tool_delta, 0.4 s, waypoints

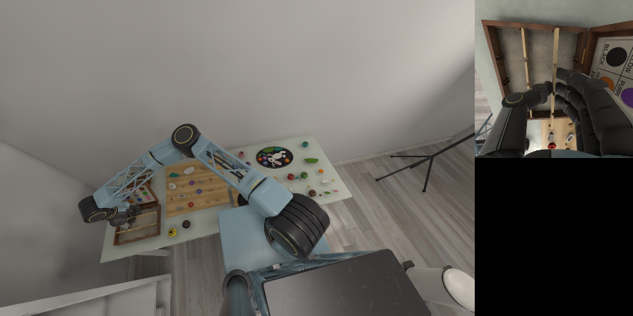R -580 917 200, -3 99 10, -23 -10 97, 0, tips 0 -11 175, 30 9 177, 0 10 178, -30 10 178. Base. Head -12 57. Camera 987, 0 84 54, 100 0 0

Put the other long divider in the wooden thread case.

R501500505t500529483i500485493m500484493r500484493 B500500500
